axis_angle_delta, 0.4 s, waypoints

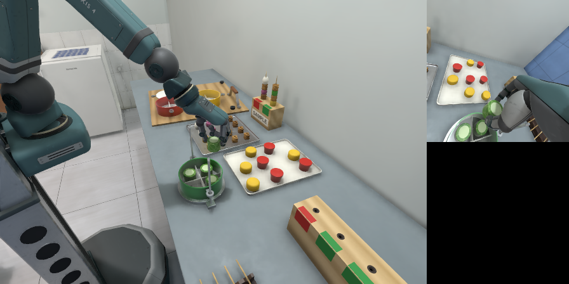R 382 -395 1026, 9 9 -99, 45 -89 -4, 21, tips 15 22 124, 16 71 125, 6 44 69. Base. Camera 38 -767 1382, 55 60 -58, 73 -69 -2

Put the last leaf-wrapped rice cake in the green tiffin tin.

position: -7.0 0.9 -3.3; rotation: 0.00 0.04 -1.00 6.1; gripper: 0.6; thumb: 0.0 0.2 0.0; index: -0.1 -0.2 -0.1; middle: 0.0 0.0 0.0
base: 0.0 0.0 0.0
